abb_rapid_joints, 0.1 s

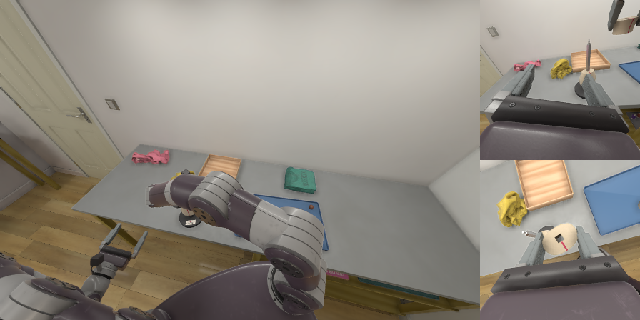R joints -45 18 50 60 135 -55 110, 478 49 312, 47 -36 -81, -60 -80 0, 61. L joints 54 54 24 117 -79 -89 145, 412 302 267, 90 -43 -7, -43 -83 -35, 94. Torso joints 816. Base. Head -18 43. Camera 20 -23 917, 69 -23 -69, -31 -95 0
T_ROB_R: MoveAbsJ [-45.4,18.5,50.1,60.4,134.6,-55.4,110.4], vmax, fine, tool0;
T_ROB_R: g_MoveTo 60.6;
T_ROB_L: MoveAbsJ [54.0,53.5,24.0,116.9,-78.9,-88.7,144.9], vmax, fine, tool0;
T_ROB_L: g_MoveTo 94.0;
Set_torso [816.4];
Set_base [0.0,0.0,0.0];
Set_head [-18.2,43.5];

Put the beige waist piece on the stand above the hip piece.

T_ROB_R: MoveAbsJ [-45.2,20.0,49.2,59.2,134.9,-55.7,109.6], vmax, fine, tool0;
T_ROB_R: g_MoveTo 28.9;
T_ROB_L: MoveAbsJ [54.0,53.6,24.0,116.9,-78.9,-88.7,144.9], vmax, fine, tool0;
